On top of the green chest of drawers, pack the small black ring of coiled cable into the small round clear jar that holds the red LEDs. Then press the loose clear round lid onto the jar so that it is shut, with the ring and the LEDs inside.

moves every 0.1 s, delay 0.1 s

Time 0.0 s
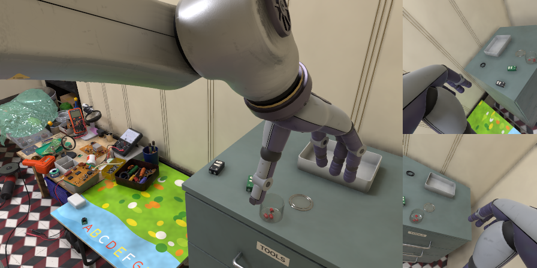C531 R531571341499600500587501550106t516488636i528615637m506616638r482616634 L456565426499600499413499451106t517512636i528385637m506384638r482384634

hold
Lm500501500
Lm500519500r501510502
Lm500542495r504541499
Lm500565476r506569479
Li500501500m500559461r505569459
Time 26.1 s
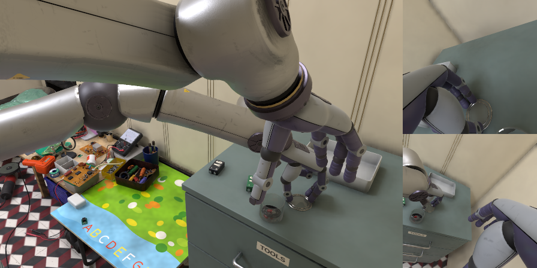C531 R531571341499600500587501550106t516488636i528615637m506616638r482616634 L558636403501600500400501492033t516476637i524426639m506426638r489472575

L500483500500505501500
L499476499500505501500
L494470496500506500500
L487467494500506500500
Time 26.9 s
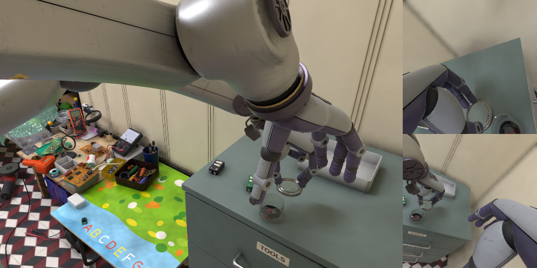C531 R531571341499600500587501550106t516488636i528615637m505616638r482616634 L548619398500600500400500508033t516476637i524426639m506426638r489472571

L477504488500506501500
L483503491500505501500
L490502494
hold
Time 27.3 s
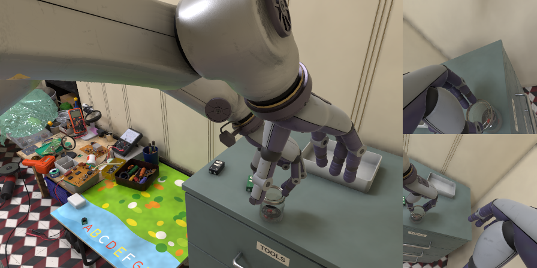C531 R531571341499600500587501550106t516488636i528615637m506616638r482616634 L539620393500600501401500516033t516476637i524426639m506426638r489472571

hold
hold
L501502501499500500500
L503503501
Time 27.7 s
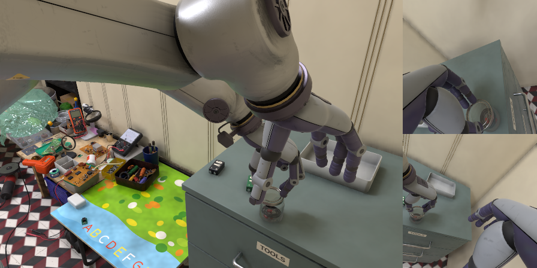C531 R531571341499600500587501550106t516488636i528615637m506616638r482616634 L538620393500600500401499516033t516476637i524426639m506426638r489472571

L504504501
L504505501
L502504501
L501504500
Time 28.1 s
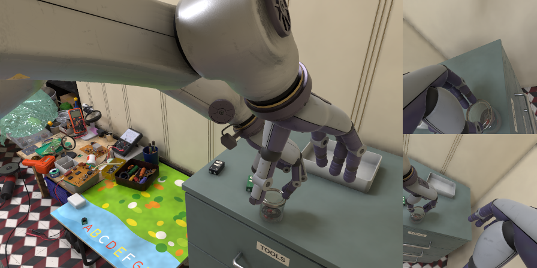C531 R531571341499600500587501550106t516488636i528615637m505616638r482616634 L540622393500600500401500516033t516476637i524426639m505426638r489472571

L500505500
L500505500
L500504500
L500504500
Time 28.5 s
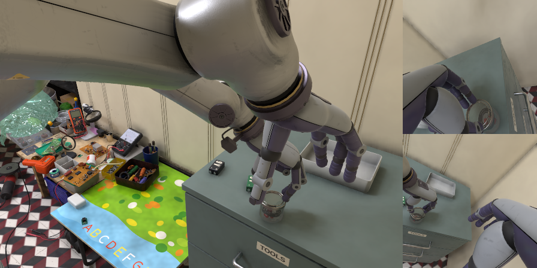C531 R531571341499600500587501550106t516488636i528615637m506616638r482616634 L540624393499600500401500516033t516476637i524426639m506426638r489472571

L500504500
L500506500
L500507500
L499509500
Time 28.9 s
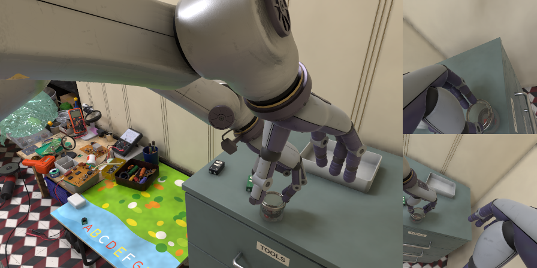C531 R531571341499600500587501550106t516488636i528615637m505616638r482616634 L540624393500600500401500516033t516477637i524427638m505427638r489472571

L499510500
L499511500
L499513500
L500500500500500500500
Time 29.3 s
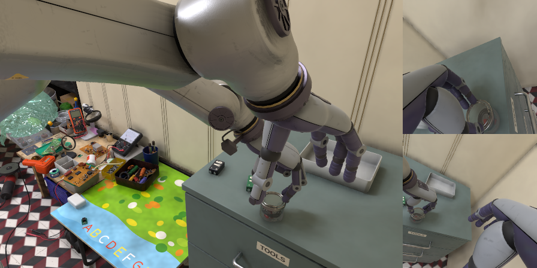C531 R531571341499600500587501550106t516488636i528615637m506616638r482616634 L540625393500600500401500516033t516477637i524428638m505428637r489472571

L499500500
hold
hold
L500501500
hold
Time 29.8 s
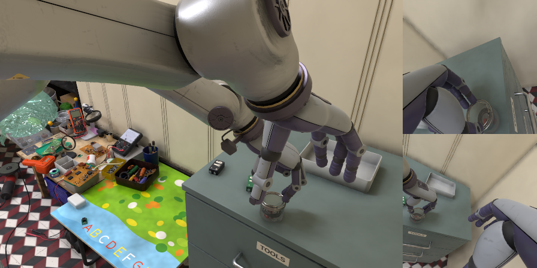C531 R531571341499600500587501550106t516488636i528615637m505616638r482616634 L540625393500600500401500516033t516477637i524427638m506427638r489472571

Lr500500499
L499500500t501491498i500502499m500500499r500500501
Lt501504500i501489501m500488501r500499509
L500499500t501517500i502480501m500482501r500499510
L500498500t501522500i502481500m500476500r500498510
L500496500t500519499i502481498r500498510
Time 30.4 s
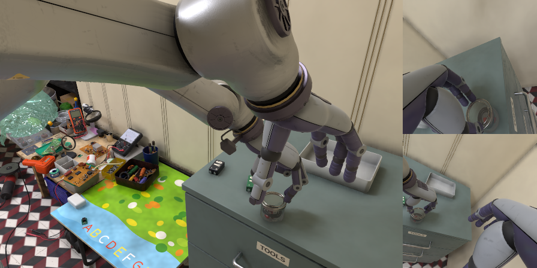C531 R531571341499600500587501550106t516488636i528615637m506616638r482616634 L540624393500600500401500516046t516480637i525418639m505417639r489472578

L500493500t500508499i501490498
L500487500t500502500i501495500
L500480500
L496472499
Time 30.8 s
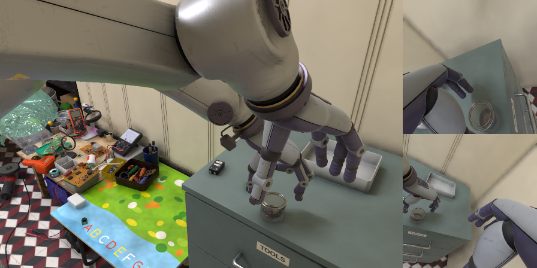C531 R531571341499600500587501550106t516488636i528615637m506616638r482616634 L540621393500600500401500515081t517497636i527400638m506401638r489470588

L490467498
L482465497
L475467496
L469470495
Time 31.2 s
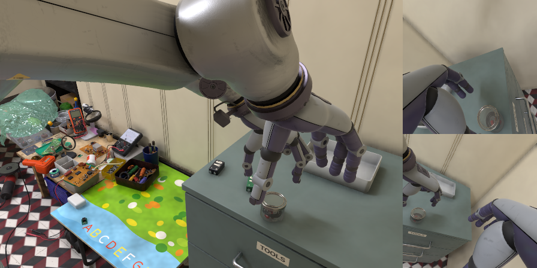C531 R531571341499600500587501550106t516488636i528615637m506616638r482616634 L536608392501600500401501516080t517497637i527400638m506400638r489470588

L465474494
L465480493
L468485494
L476489496
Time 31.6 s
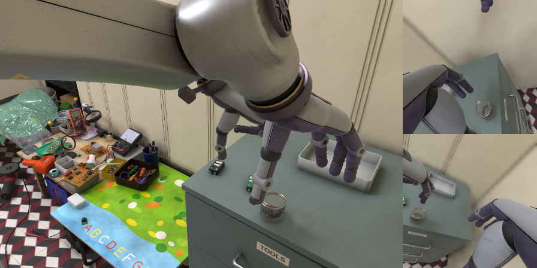C531 R531571341499600500587501550106t516488636i528615637m506616638r482616634 L521596390501600500401501515080t517497637i527400638m505400638r489470588

L482492497
L489496498
hold
hold
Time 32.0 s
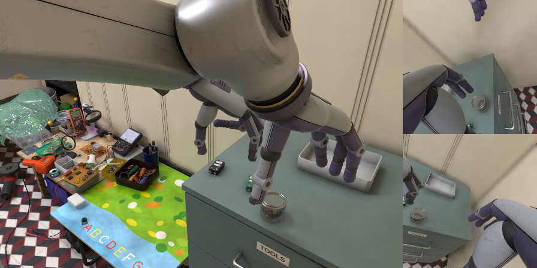C531 R531571341499600500587501550106t516488636i528615637m505616638r482616634 L513592389501600500401501515080t517497637i527400638m506400638r489470588

L500500500
hold
hold
hold
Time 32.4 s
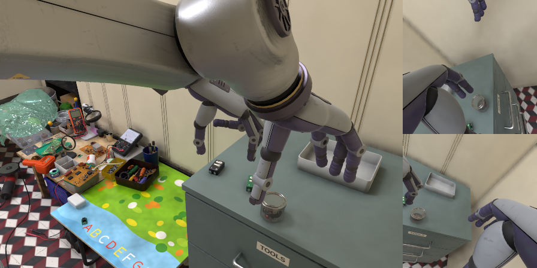C531 R531571341499600500587501550106t516488636i528615637m506616638r482616634 L513592389500600500401500516080t517497637i527400638m505400638r489470588

hold
hold
hold
hold
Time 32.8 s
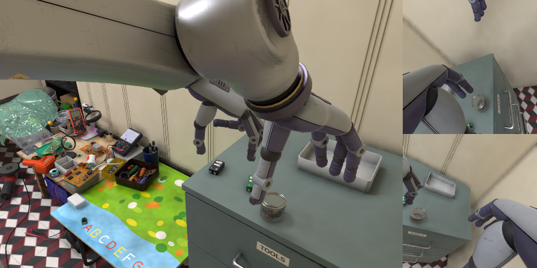C531 R531571341499600500587501550106t516488636i528615637m506616638r482616634 L513592389500600500401500516080t517497637i527400638m505400638r489470588

done
